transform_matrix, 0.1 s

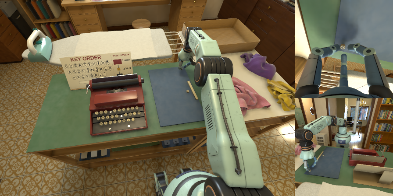R 708 -139 869, 13 -3 -99, 26 97 0, 24, tips 0 -20 146, 18 10 147, -17 10 147. Base. Head -8 56. Camera 43 200 1515, 55 -8 -83, -14 -99 0
matrix: -0.958 0.257 0.127 0.708 0.255 0.966 -0.030 -0.139 -0.131 0.003 -0.991 0.869; gripper: 0.024; thumb: 0.000 -0.020 0.146; index: 0.018 0.010 0.147; middle: -0.017 0.010 0.147
base: 0.000 0.000 0.000
head: -0.138 0.980

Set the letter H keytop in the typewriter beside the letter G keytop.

matrix: -0.954 0.266 0.135 0.711 0.264 0.964 -0.033 -0.140 -0.139 0.005 -0.990 0.861; thumb: 0.000 -0.020 0.147; index: 0.017 0.010 0.147
head: -0.138 0.978
